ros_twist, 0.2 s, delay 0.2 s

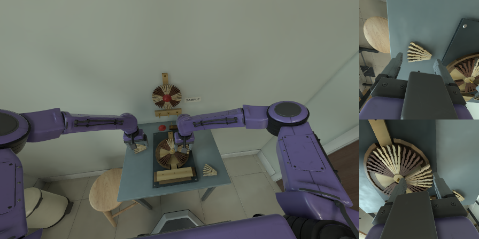R 470 -76 853, 1 3 -100, 1 -100 -3, 72. L 522 179 844, 0 0 -100, 1 -100 0, 84. Base. Camera 129 -10 1461, 68 -9 -73, -13 -99 0

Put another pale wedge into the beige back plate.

right_twist: {linear: {x: -0.002, y: 0.015, z: -0.023}, angular: {x: 0.00, y: 0.00, z: 0.00}}
right_gripper: {position: 0.062}
left_twist: {linear: {x: 0.001, y: 0.003, z: -0.039}, angular: {x: 0.00, y: 0.00, z: 0.00}}
left_gripper: {position: 0.084}
cmd_vel: {linear: {x: 0.000, y: 0.000}, angular: {z: 0.00}}
